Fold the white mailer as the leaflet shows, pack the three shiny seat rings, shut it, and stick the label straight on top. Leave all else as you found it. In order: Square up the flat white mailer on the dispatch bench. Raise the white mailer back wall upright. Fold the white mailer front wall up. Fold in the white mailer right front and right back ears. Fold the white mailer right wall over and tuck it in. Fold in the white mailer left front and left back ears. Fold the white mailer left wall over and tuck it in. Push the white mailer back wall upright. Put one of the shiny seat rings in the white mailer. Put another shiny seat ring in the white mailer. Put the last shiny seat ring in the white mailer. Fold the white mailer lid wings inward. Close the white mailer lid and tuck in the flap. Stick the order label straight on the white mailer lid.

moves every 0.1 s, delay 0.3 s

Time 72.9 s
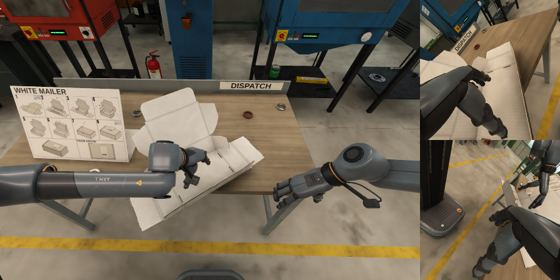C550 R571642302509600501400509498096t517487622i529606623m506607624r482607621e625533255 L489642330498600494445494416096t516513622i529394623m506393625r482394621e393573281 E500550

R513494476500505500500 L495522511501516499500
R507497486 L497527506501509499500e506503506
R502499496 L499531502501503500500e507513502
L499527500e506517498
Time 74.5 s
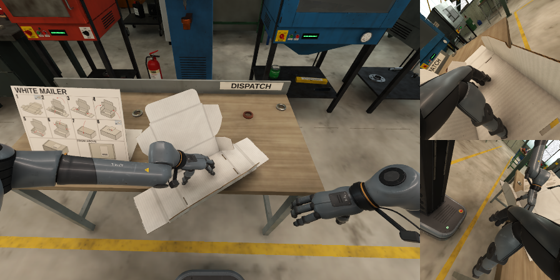C550 R579638288509600500401509508096t517487622i529606623m506607624r482607621e626529234 L490661336500600501409500459096t516513622i529394623m506391624r482394621e399569289 E500550

L510507491497517503500e533472525
R500500501 L509507492497514504500m500503502e525486516
R500500501 L508507491497511504500m500503502e517498509
L505507492498509504500
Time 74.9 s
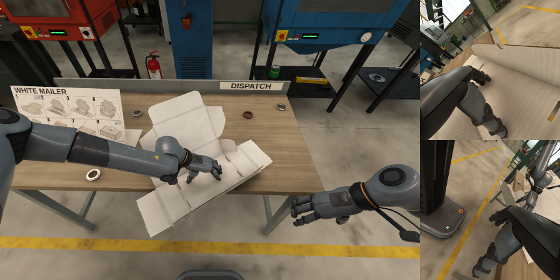C550 R579638288509600499401509508096t517487622i529606623m506607624r482607621e626529233 L495661334501600501401501483096t516513622i529394623m506391624r482394621e408558299 E500550

L503508493498507504500
L501510494
L500511494
hold
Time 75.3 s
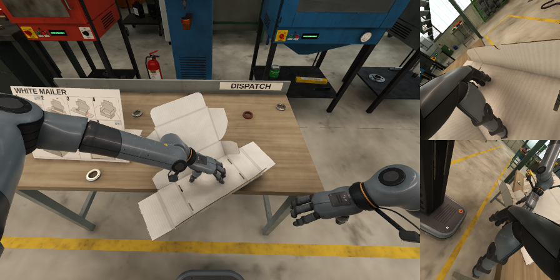C550 R579638288509600500401509508096t517487622i529606623m506607624r482607621e626529234 L498662333501600501400501497096t516513622i529394623m506393625r482394621e414555303 E500550

hold
Lm500500501
hold
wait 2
Lm500499501
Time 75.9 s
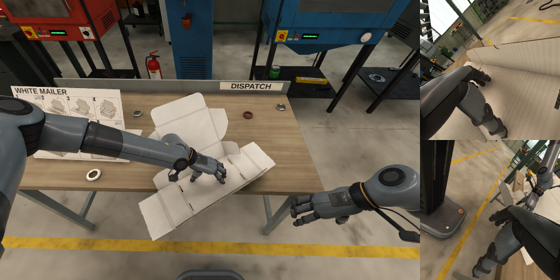C550 R579638288509600500401509508096t517487622i529606623m506607624r482607621e626529234 L498662333502600501400502498096t517513621i529394623m506393624r482394621e414556303 E500550

Lt501499500
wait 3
L500510494
hold
hold
Lt500499500m500498501
Lt500498500
hold
Lt501497501
Lt501497501m500498502
Lt501496501
Lm500497502
Lt500498500m500497501
hold
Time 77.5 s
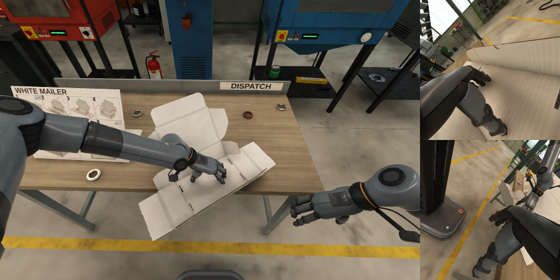C550 R579638288509600500401509508096t517487622i529606623m506607624r482607621e626529234 L498662333502600501400502498096t518510622i529394623m506394624r482394621e414556303 E500550

hold
hold
Lm500496500
hold
hold
Lt499499501m500496500
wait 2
Lm500496500
hold
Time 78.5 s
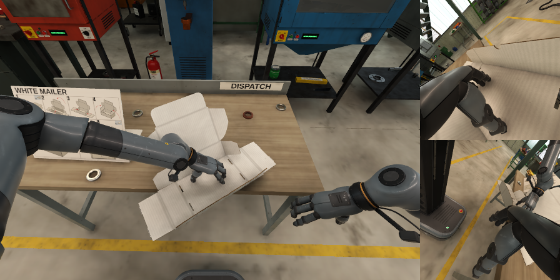C550 R579638288509600500401509508096t517487622i529606623m506607624r482607621e626529234 L498662333501600501400501498096t518508622i529394623m506393625r482394621e414556303 E500550

hold
Lt500501499m500496500
hold
hold
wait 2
